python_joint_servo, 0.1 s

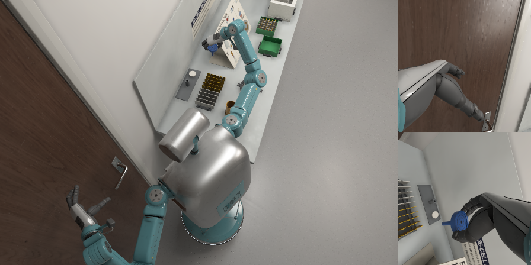R joints 90 75 -32 76 93 -93 -55, 510 -540 1129, 31 -23 -92, 66 75 3, 50, tips 14 14 124, 24 78 125, 7 79 125. L joints 108 129 -22 112 137 -80 50, 205 404 1328, 57 -60 -56, -82 -45 -34, 96, tips 15 12 123, 21 -106 124, 4 -106 125. Torso joints 225. Base. Camera -261 260 2262, 35 -29 -89, -70 -71 -5
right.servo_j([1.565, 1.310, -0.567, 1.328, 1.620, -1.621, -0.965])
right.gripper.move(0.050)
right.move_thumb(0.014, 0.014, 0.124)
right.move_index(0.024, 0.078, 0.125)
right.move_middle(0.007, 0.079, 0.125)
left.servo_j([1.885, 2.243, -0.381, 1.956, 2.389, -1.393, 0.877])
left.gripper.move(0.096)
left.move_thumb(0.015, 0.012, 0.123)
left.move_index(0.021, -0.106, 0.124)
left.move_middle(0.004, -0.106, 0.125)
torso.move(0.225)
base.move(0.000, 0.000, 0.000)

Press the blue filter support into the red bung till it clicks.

right.servo_j([1.630, 1.377, -0.543, 1.351, 1.553, -1.685, -0.853])
right.gripper.move(0.035)
right.move_thumb(0.016, 0.043, 0.118)
right.move_index(0.022, 0.062, 0.122)
right.move_middle(0.006, 0.065, 0.121)
